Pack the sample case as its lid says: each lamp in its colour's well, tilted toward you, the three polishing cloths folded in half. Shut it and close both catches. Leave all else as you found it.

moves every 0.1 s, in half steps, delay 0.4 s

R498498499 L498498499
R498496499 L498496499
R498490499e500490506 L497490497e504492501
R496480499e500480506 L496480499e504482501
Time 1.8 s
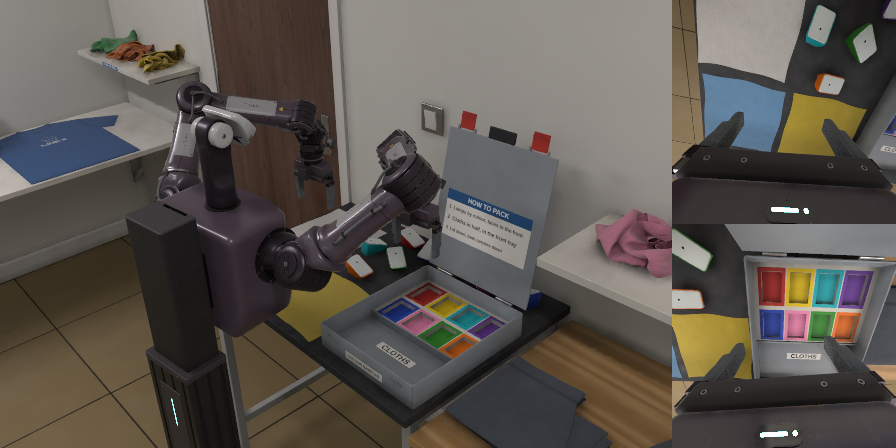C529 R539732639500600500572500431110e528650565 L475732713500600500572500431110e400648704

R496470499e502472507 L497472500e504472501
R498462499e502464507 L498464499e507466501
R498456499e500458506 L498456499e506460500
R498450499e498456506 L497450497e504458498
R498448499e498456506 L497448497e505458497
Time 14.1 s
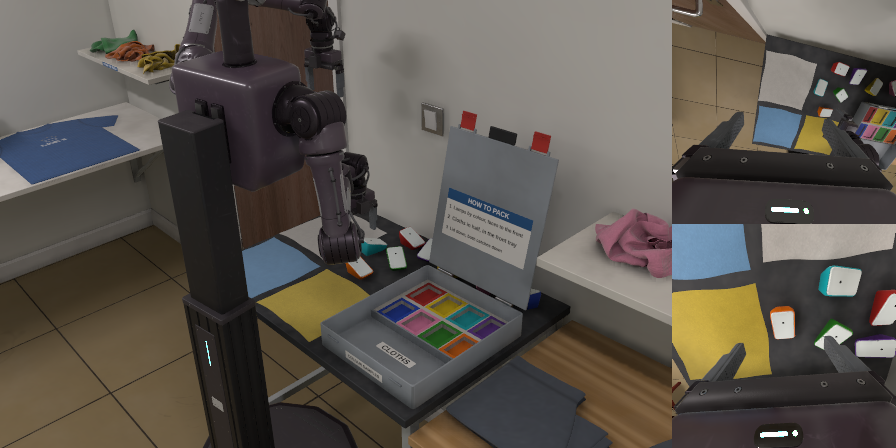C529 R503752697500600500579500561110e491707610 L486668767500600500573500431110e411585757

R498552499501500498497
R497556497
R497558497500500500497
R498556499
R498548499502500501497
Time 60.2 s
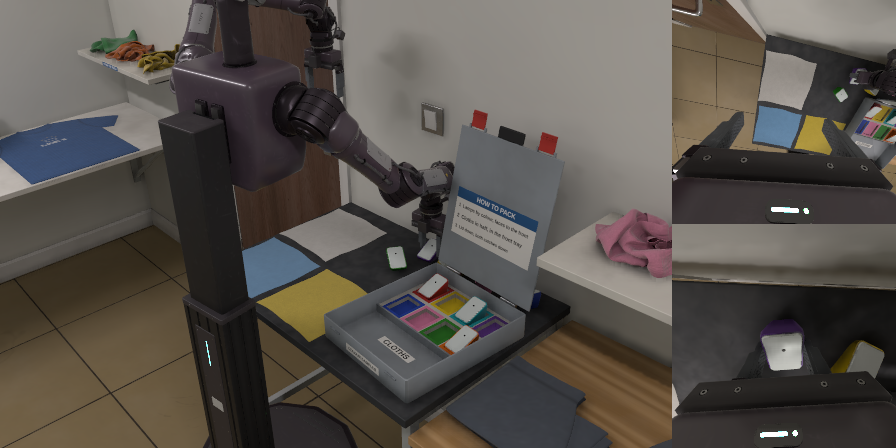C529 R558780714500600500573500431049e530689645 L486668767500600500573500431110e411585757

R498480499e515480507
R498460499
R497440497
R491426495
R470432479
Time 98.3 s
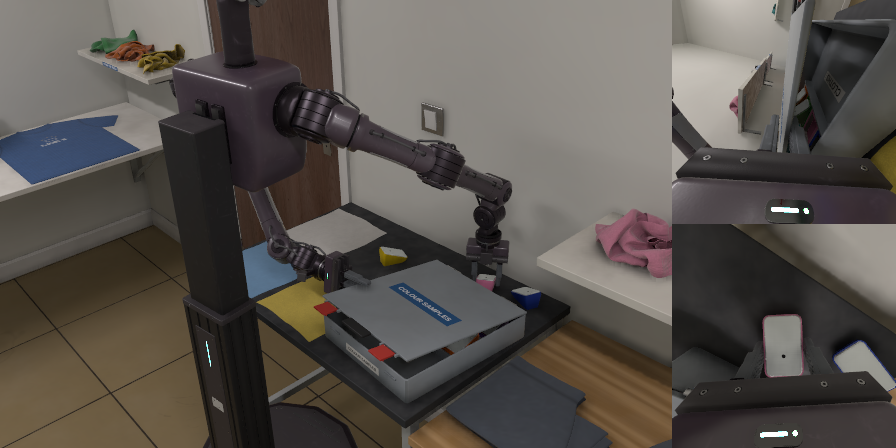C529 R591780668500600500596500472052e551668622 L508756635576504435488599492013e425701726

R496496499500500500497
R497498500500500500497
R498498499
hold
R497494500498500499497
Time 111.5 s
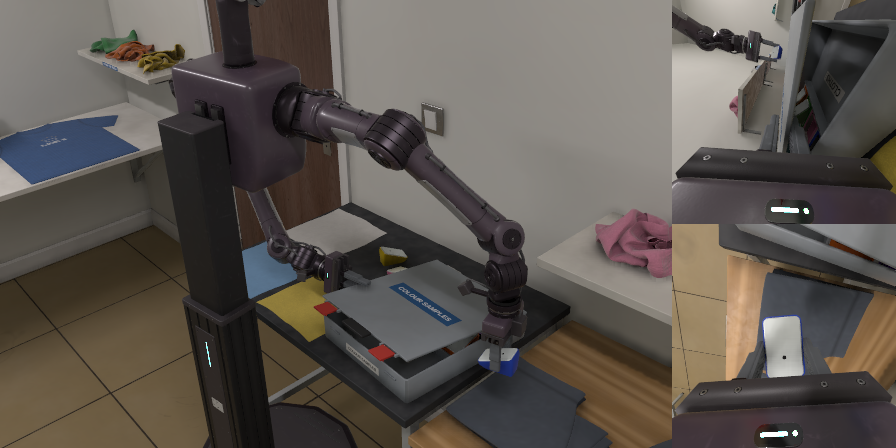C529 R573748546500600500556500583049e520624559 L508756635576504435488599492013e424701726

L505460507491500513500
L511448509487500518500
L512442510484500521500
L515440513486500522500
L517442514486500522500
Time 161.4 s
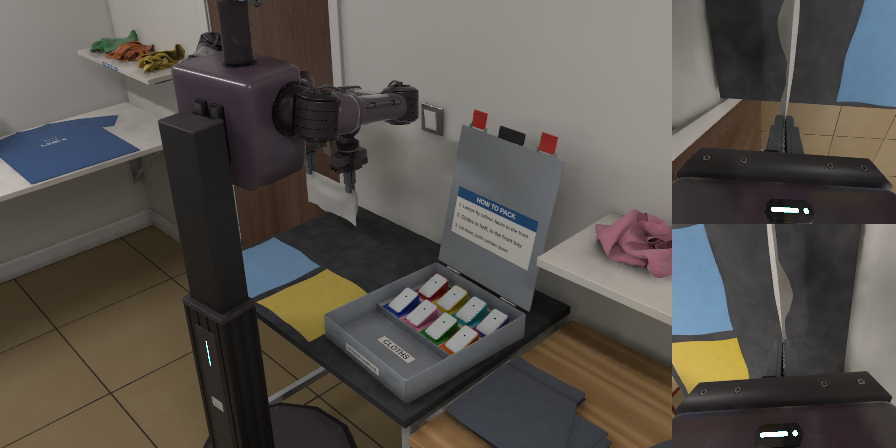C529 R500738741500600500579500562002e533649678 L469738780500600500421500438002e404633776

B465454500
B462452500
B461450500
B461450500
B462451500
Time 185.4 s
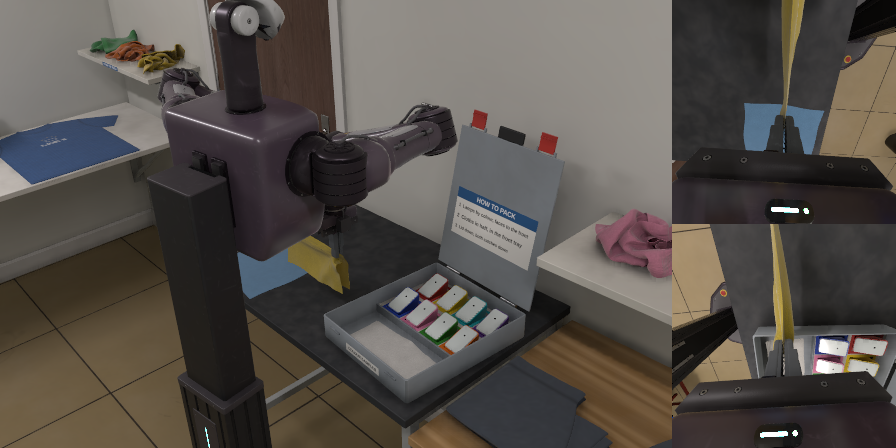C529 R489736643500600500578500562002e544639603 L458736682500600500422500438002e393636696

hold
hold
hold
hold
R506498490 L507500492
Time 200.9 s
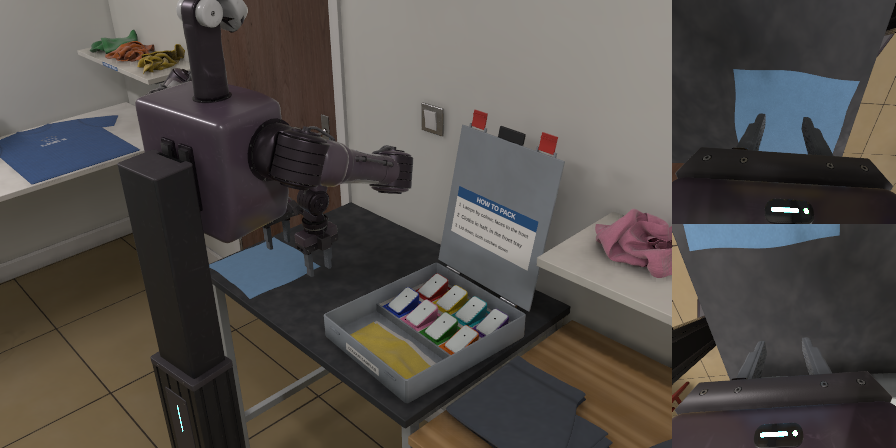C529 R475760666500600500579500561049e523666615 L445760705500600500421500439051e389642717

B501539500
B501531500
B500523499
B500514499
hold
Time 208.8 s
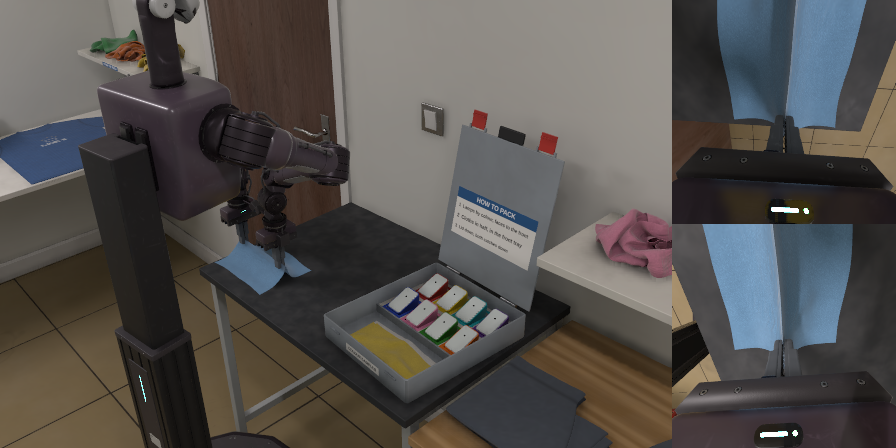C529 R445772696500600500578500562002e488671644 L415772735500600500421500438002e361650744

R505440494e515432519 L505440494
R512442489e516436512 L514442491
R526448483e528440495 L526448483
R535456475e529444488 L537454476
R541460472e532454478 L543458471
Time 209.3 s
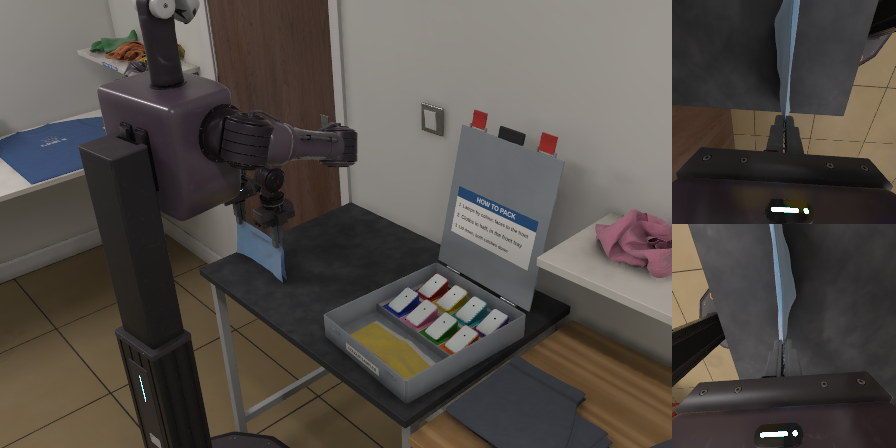C529 R445754696500600500578500562002e494660646 L415754735501600500421500438002e354641744

R541460472 L545462473
R542468470500502500500 L545470473
R546476468 L547478470500502500500
R549486468 L552486468e564492500
R551494465500502500500 L553494467500502500500
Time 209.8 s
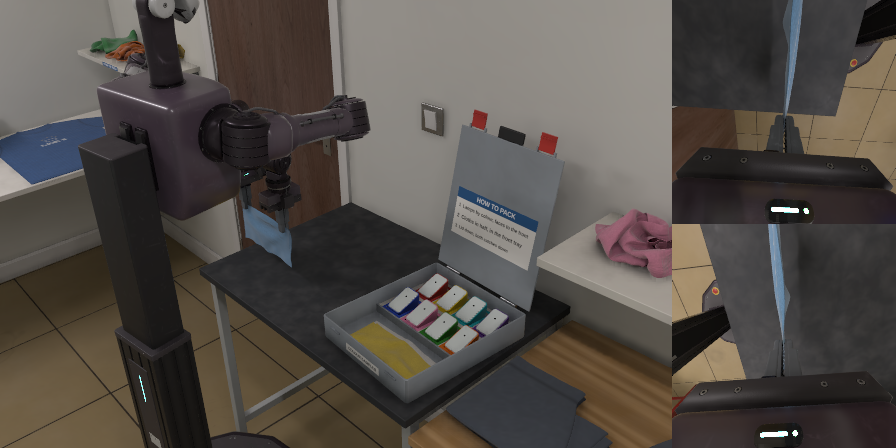C529 R453741691500600500578500562002e502644644 L423740731500600500421500438002e359637745

R553498464 L554496468
R551498465500502500500 L553498467500502500500
R551498465498502499500e524490454 L553498467
R551498465498502499500e522488453 L552498468501502498500
R549498465500502500500e519486453 L552498468501504498500
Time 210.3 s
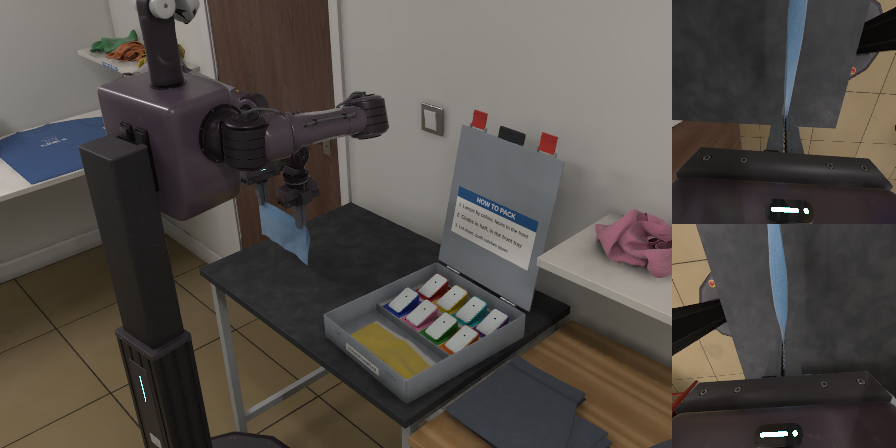C529 R466735683500600500579500561002e512640632 L437735723500600500421500439002e374635745

R549498465500504500500 L552498468
R547498467 L549498471500502500500
R541500472 L544498474
R537498476500502500500 L537498476
R531498479 L530498481500502500500
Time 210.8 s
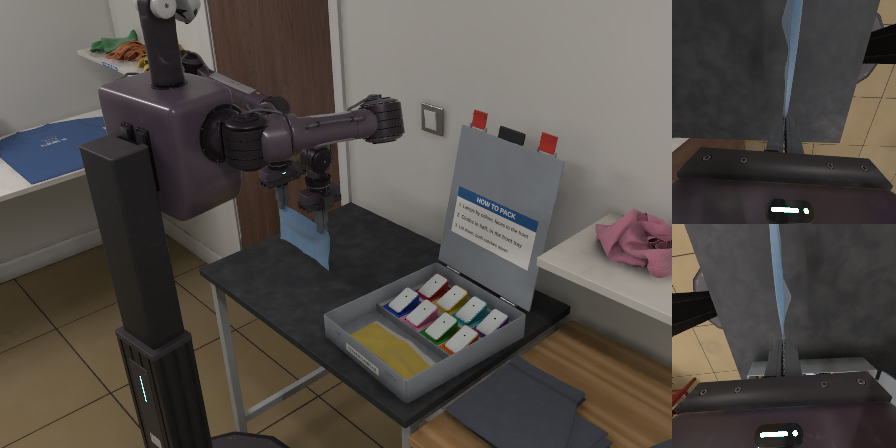C529 R480735674500600500580500559002e518637618 L452735715500600500419500441002e390636742

R523498483 L524498484
R519498485 L519498487
R515498489 L514498491
R509498492 L508498494
R504498495498502499500
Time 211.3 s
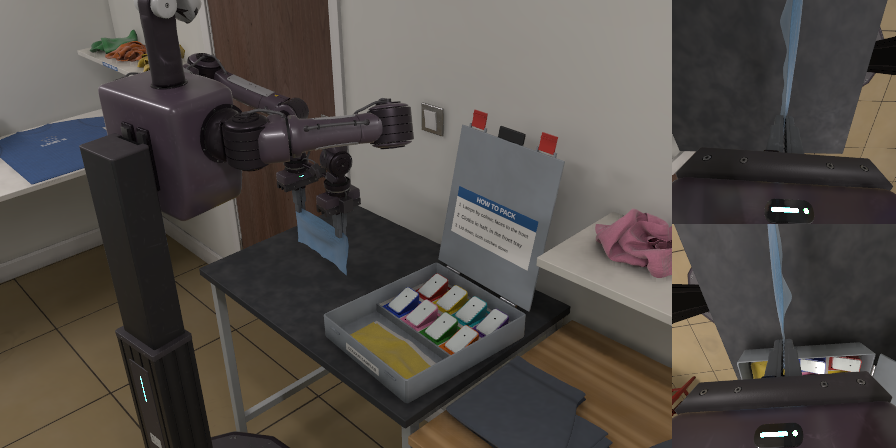C529 R492735667500600500582500558002e522635606 L464735708500600500418500442002e402638736

hold
L497500500
hold
hold
hold
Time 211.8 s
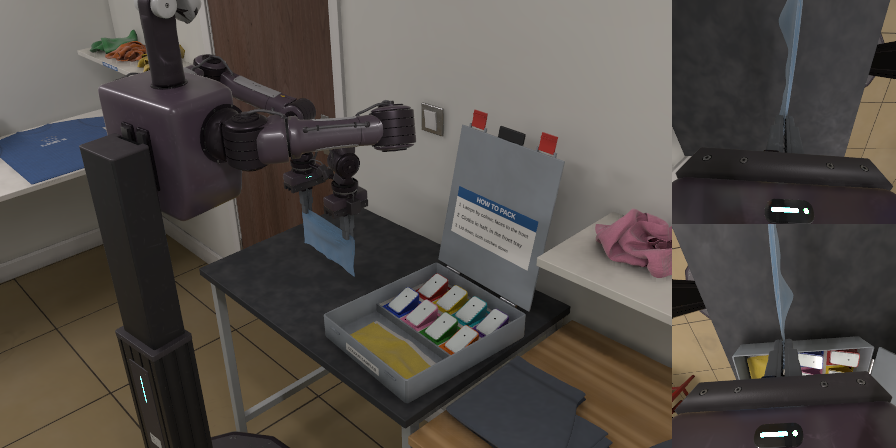C529 R496735664500600500582500558002e522635603 L468735705500600500418500442002e406638734

R497498500 L494498500
R494498500
L496498502
hold
hold
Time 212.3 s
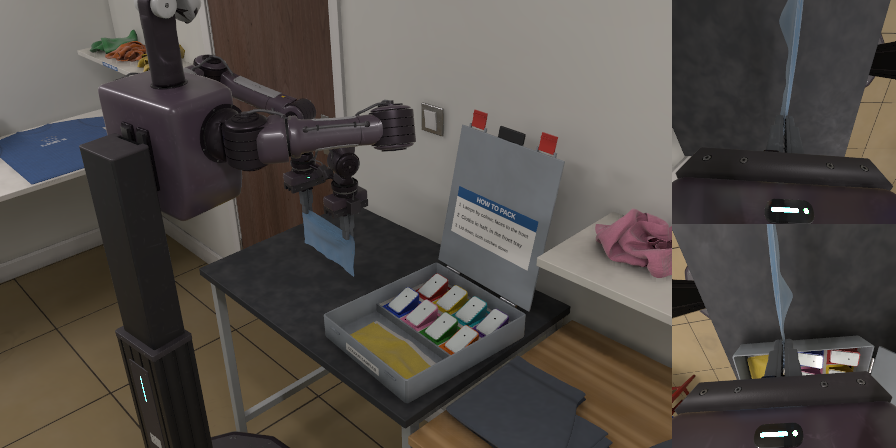C529 R496735664500600499582500557002e522635603 L468735705500600500418500442002e406638734

hold
hold
hold
hold
hold
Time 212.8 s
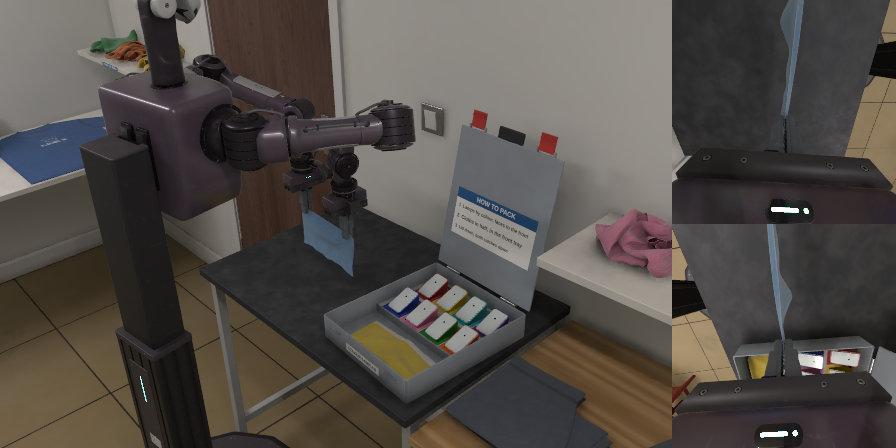C529 R496735664500600499582500557002e522635603 L468735706500600500418500442002e406638734

B500499500
B499495500
B498488500
B496479500
B494471500
R505500491 B493463500
B492457499
B491452499
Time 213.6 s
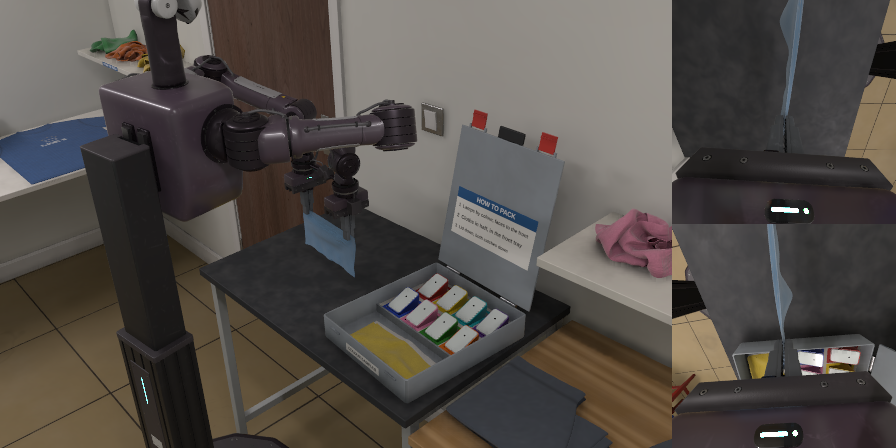C529 R497735662500600499582500557002e524635601 L469735704500600499418500442002e407638732

B490448500
B489444500
B489443500
B489443500
B490443500
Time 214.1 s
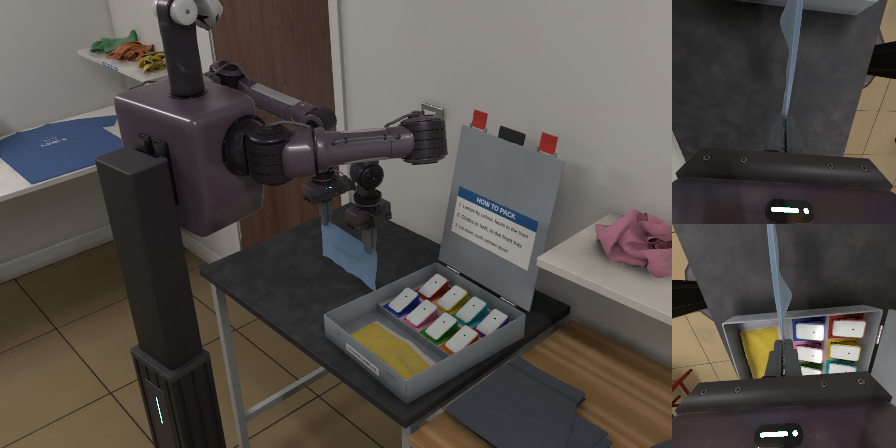C529 R512735642500600499582500557002e536635583 L484735684500600500418500443002e420638715

B490445500
B490449500
B491453499
B492459499
B493466500
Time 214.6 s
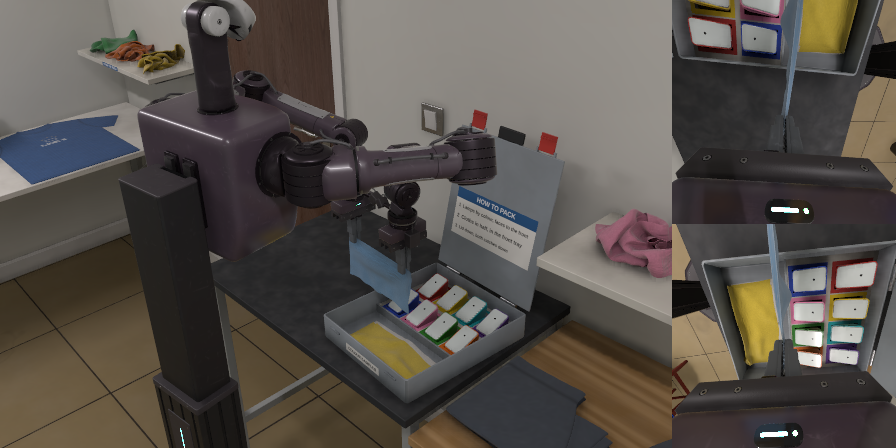C529 R529735618500600500582500557002e555635557 L501735660500600500418500443002e439638688

B495473500
B497480500
B498489500
hold
hold
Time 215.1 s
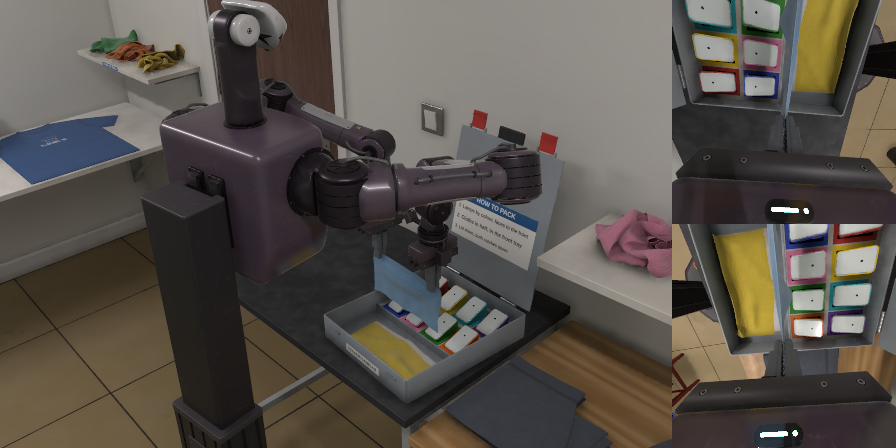C529 R545735596500600500582500557002e570635537 L517735637500600500418500443002e453638668

B500500500
hold
hold
hold
hold
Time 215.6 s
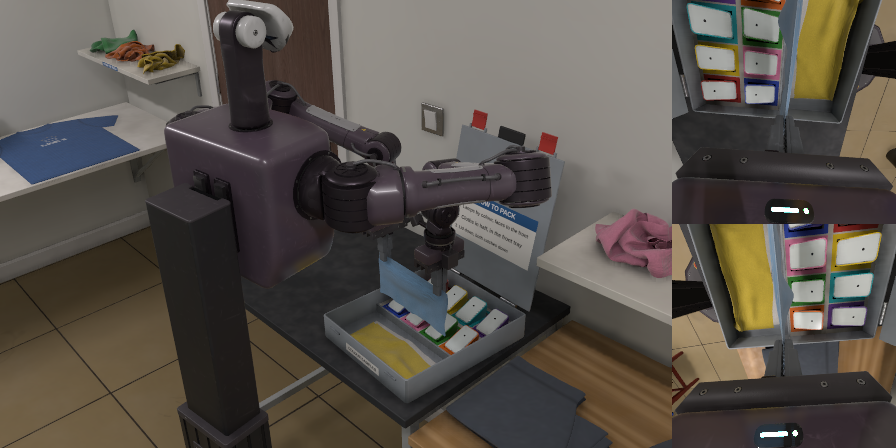C529 R547735593500600499582500557002e573635532 L519735635500600500418500443002e457638663

hold
hold
hold
hold
hold
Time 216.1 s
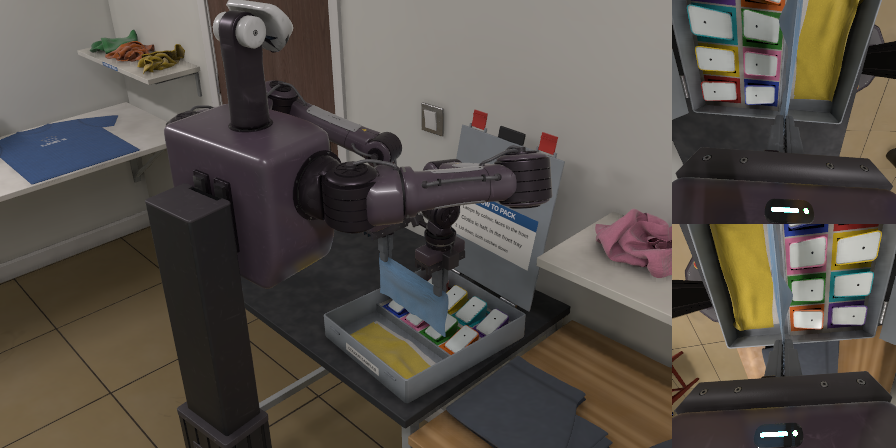C529 R548735593500600500582500557002e573635532 L520735634500600500418500443002e457638663

R498504499 L498504499
R498510499 L498510499
R498518499 L496518499
R497524497 L496522499
R497530497 L497530500
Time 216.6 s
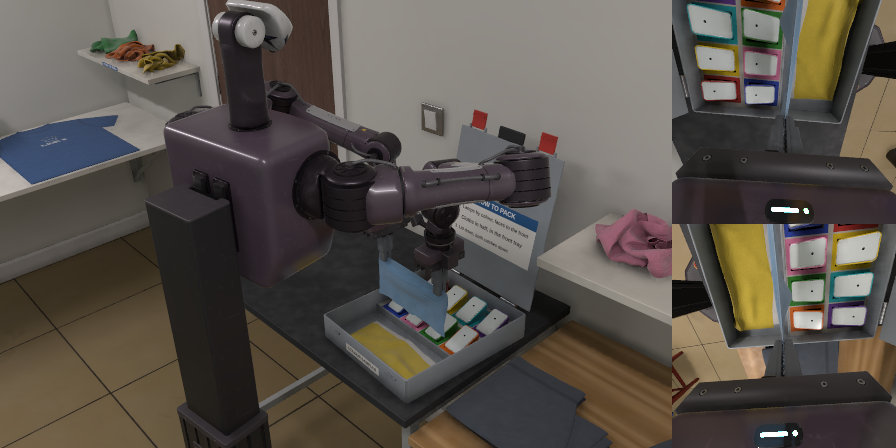C529 R547735593500600499582500557002e573635532 L519735634500600500418500443002e457638663

R498534499 L498534499
R497538497 L497538497
R498538499 L495540496
R497534497 L497536497
R495530496503500500500 L496530499
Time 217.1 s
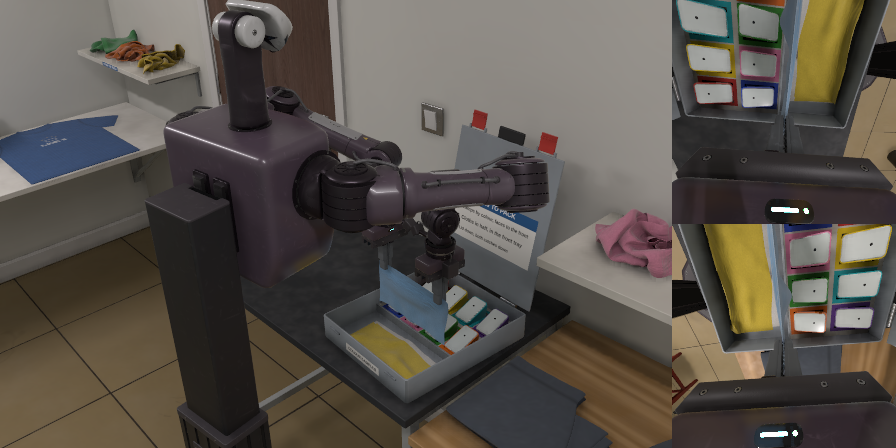C529 R548742593500600499582500557002e573638532 L519742634500600500418500443002e458641662

R494530498 L494528498
R493530496 L491530495
R487524491 L485526493
R479518487e498504509 L481518489
R475514483e499504504 L475512483
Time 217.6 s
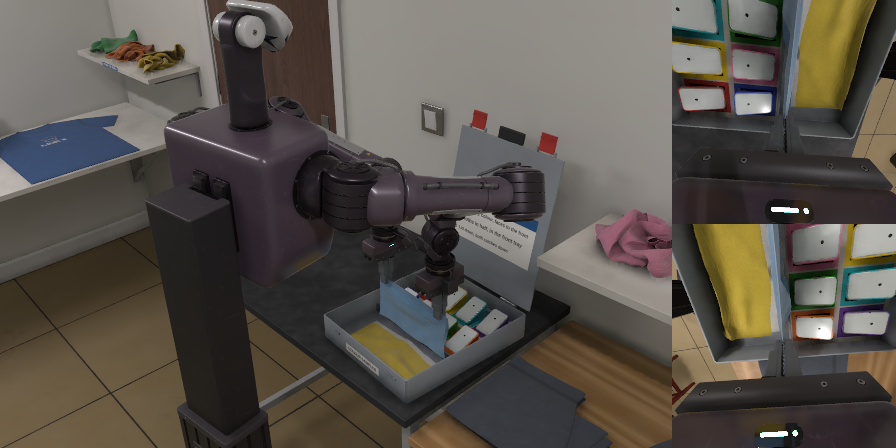C529 R547751592500600500582500557002e572644534 L519751634500600500418500443002e459647660

R473510482 L472510484
R473510482 L472512484
R475512483 L473514485e497504500
R476516485 L475516483
R478518486 L476516485
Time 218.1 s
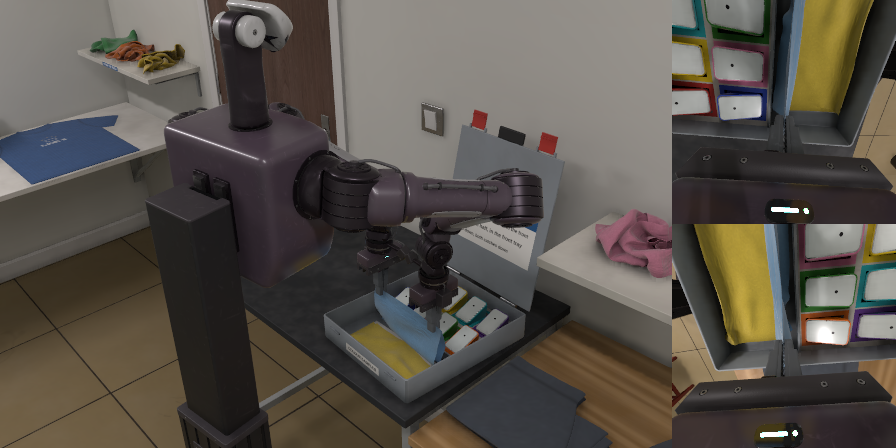C529 R543758589500600500582500557002e572647535 L515758630500600500418500443002e458651660

R478518483 L476518485
R478518483 L478518486
R478520486 L478520486
R478522486 L479522487
R482522487 L479522487
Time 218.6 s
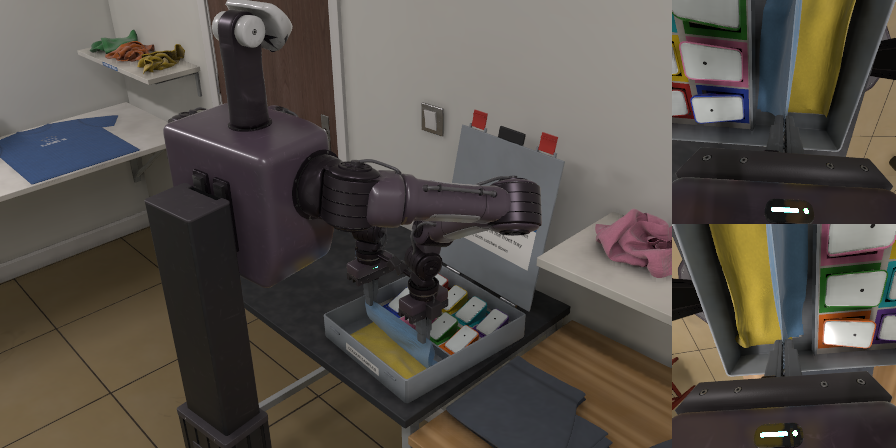C529 R537763585500600500582500557002e571650534 L508762626500600500418500443002e456653661

R482522487 L479522487
R481522489 L481524489
R481524489 L482524490
R484524488 L482524490
R484524488 L482524490
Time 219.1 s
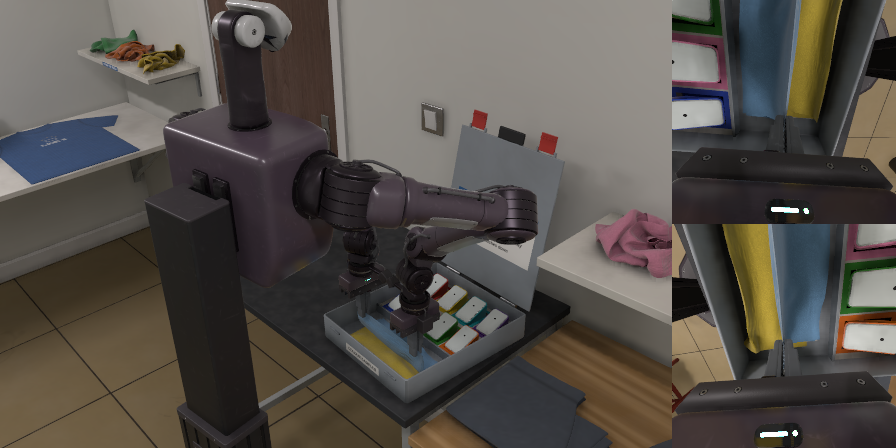C529 R531769581500600500582500557002e570655534 L503769622500600500418500443002e454657660

R485522490 L485524490
R487520491e495510512 L488520492
R490516494 L490516494
R492512493 L491512495e504504495
R494510495 L493508496
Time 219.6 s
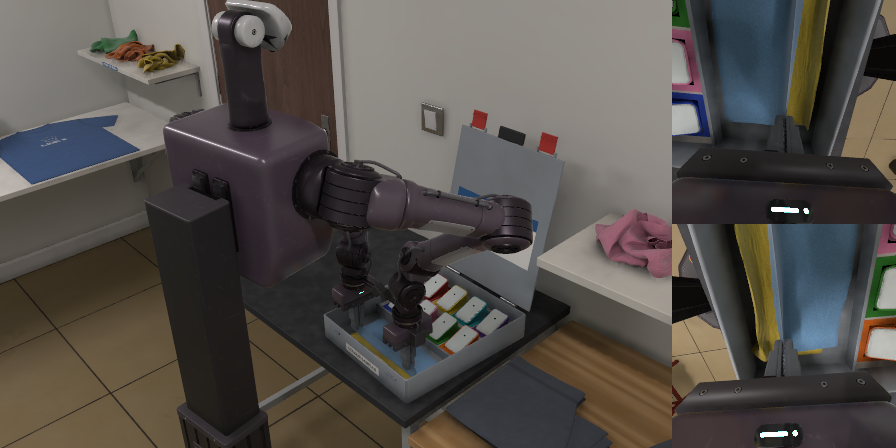C529 R527776578500600500582500557002e568659535 L499776619500600500418500443002e453662659

R495506496 L493506496
R497504497
R498504499
hold
hold
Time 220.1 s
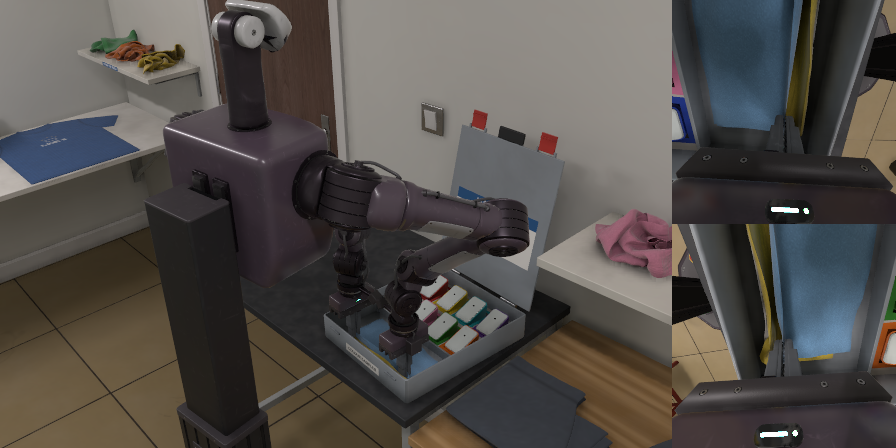C529 R525780577500600500582500557002e567662536 L497780618500600500418500443002e453664658

hold
hold
hold
R498498499500500500534 L497500500500500500534
hold
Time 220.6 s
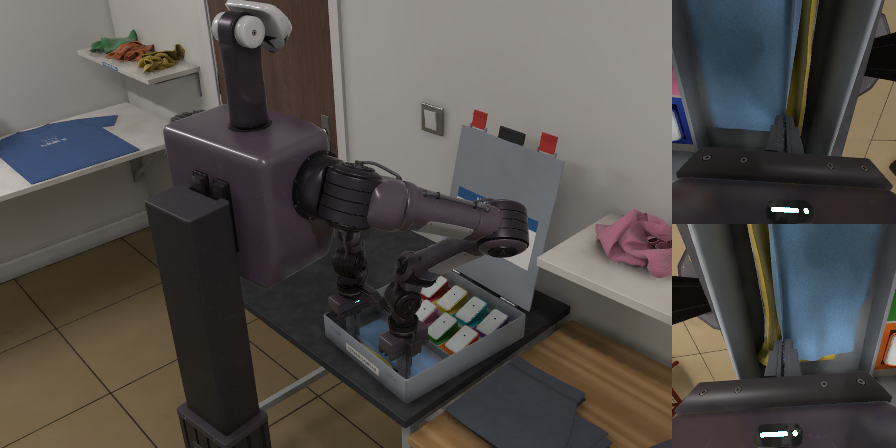C529 R525780577500600500582500557002e567662537 L497780618500600500418500443002e453665658

hold
R498500499
hold
hold
hold
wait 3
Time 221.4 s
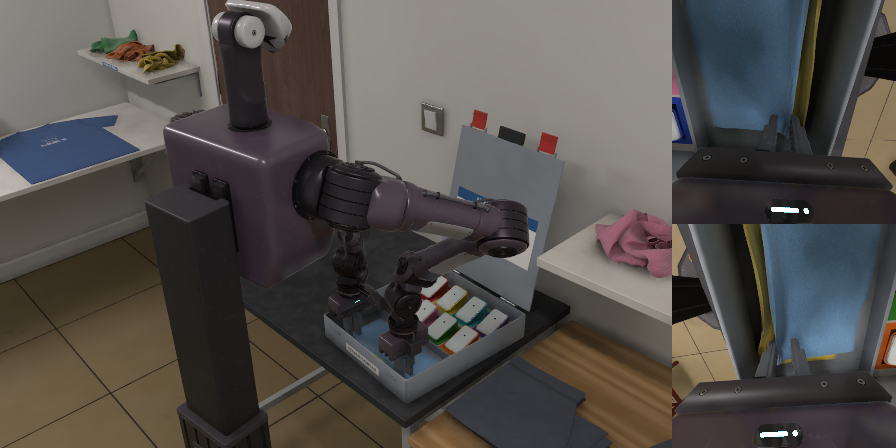C529 R525780577500600500582500557017e567662536 L496780618500600500418500443016e453665658

hold
hold
R497498500
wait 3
R497492500 L498488499
R497484500 L498476499
R498476499 L499464502
R500468500 L497452500
R500458500 L498440499
